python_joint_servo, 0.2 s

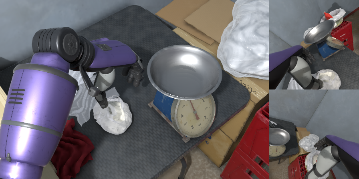R joints 118 9 -87 91 -104 91 -99, 751 76 454, 0 0 -100, 100 0 0, 168, tips 26 -18 216, 37 182 218, 7 183 219, -22 184 213, -49 181 180. L joints 50 52 -23 78 77 -78 -34, 850 614 122, 0 0 -100, -77 64 0, 106, tips 26 -14 218, 37 -150 220, 7 -144 220, -22 -148 213, -48 -154 191. Torso joints 400. Camera 274 475 918, 59 9 -80, 12 -99 -2
right.servo_j([2.060, 0.165, -1.523, 1.591, -1.810, 1.583, -1.724])
right.gripper.move(0.168)
right.move_thumb(0.026, -0.018, 0.216)
right.move_index(0.037, 0.182, 0.218)
right.move_middle(0.007, 0.183, 0.219)
right.move_ring(-0.022, 0.184, 0.213)
right.move_little(-0.049, 0.181, 0.180)
left.servo_j([0.869, 0.899, -0.409, 1.357, 1.353, -1.361, -0.594])
left.gripper.move(0.106)
left.move_thumb(0.026, -0.014, 0.218)
left.move_index(0.037, -0.150, 0.220)
left.move_middle(0.007, -0.144, 0.220)
left.move_ring(-0.022, -0.148, 0.213)
left.move_little(-0.048, -0.154, 0.191)
torso.move(0.400)

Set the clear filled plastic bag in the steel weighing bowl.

left.gripper.move(0.118)
left.move_thumb(0.026, -0.010, 0.218)
left.move_index(0.037, -0.154, 0.220)
left.move_middle(0.007, -0.154, 0.219)
left.move_ring(-0.022, -0.155, 0.213)
left.move_little(-0.048, -0.158, 0.190)
